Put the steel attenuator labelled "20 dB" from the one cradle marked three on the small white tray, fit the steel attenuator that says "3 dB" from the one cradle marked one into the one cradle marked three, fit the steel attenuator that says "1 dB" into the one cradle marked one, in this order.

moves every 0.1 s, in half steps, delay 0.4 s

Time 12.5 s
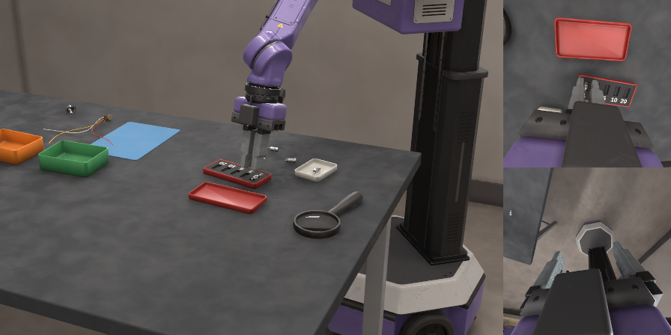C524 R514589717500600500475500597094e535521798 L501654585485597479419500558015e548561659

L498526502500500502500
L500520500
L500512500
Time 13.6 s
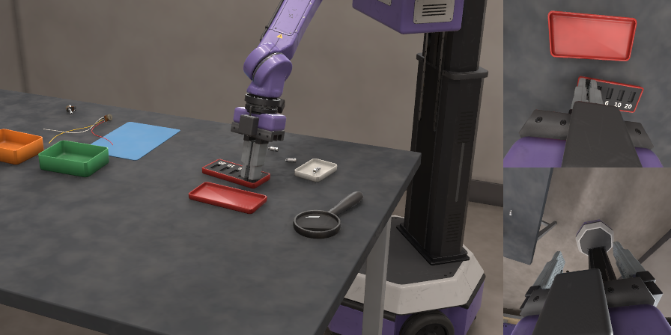C524 R514589717500600500475500597094e535521798 L500659585484596479419500558009e548564658

hold
hold
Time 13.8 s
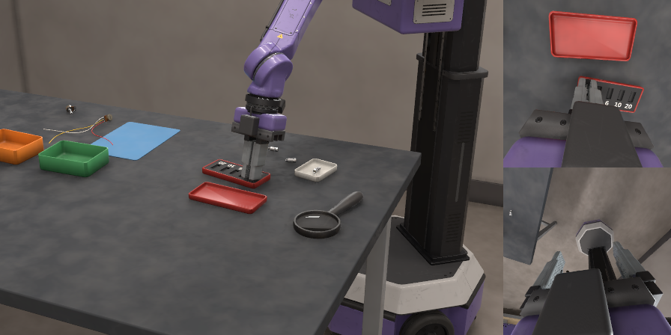C524 R514589717500600500475500597094e535521798 L500659585484596479419500558009e548564658

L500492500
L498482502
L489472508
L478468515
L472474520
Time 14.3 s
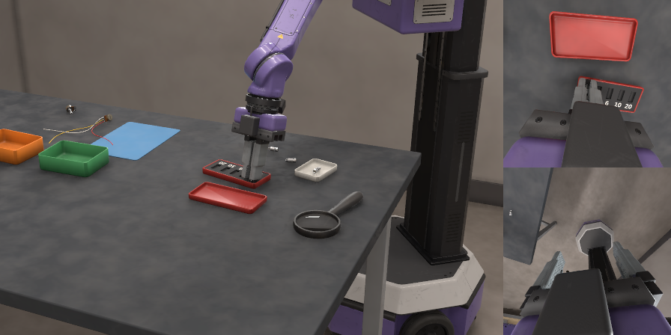C524 R514589717500600500475500597094e535521798 L501659585485596479419500558009e548564658

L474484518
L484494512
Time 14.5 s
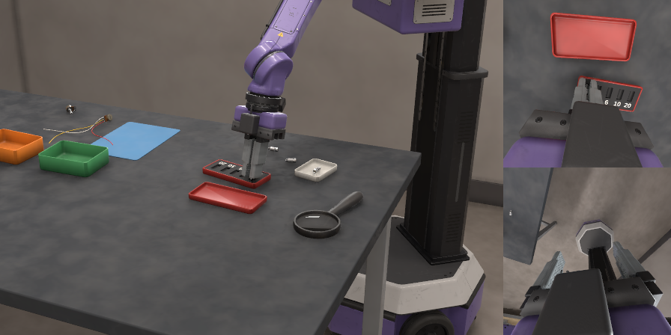C524 R514589717500600500475500597094e535521798 L500658585485596479419500558009e548564658

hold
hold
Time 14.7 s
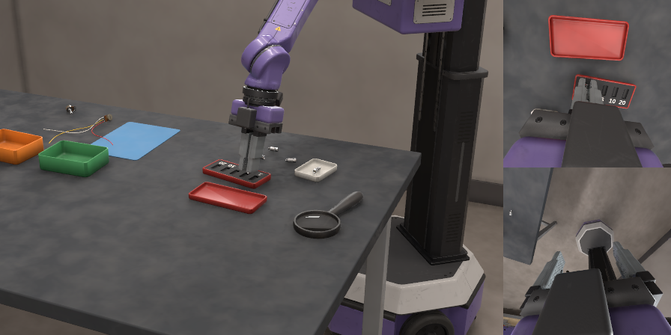C524 R514589717500600500475500597094e535521798 L498655586484596479419500558009e548562659

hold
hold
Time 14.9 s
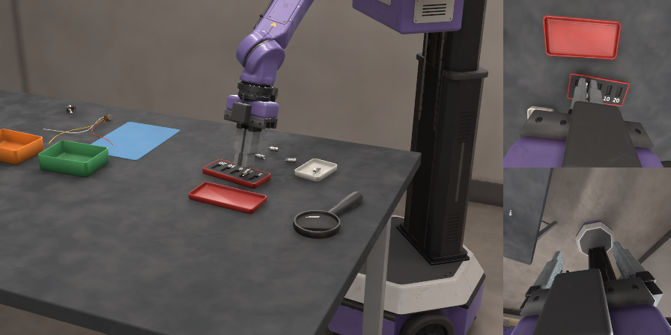C524 R514589717500600500475500597094e535521798 L496654588484596479419500558007e547562661

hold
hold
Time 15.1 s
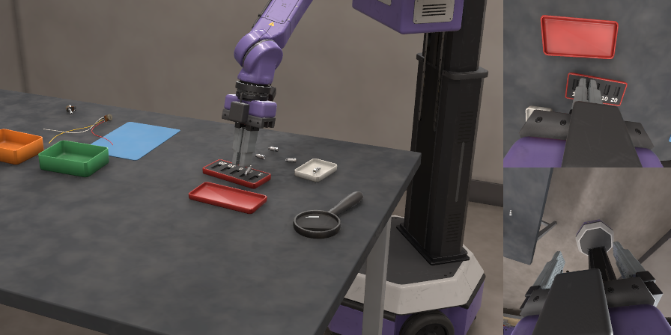C524 R514589717500600500475500597094e535521798 L496654588485596479419500558007e547562661

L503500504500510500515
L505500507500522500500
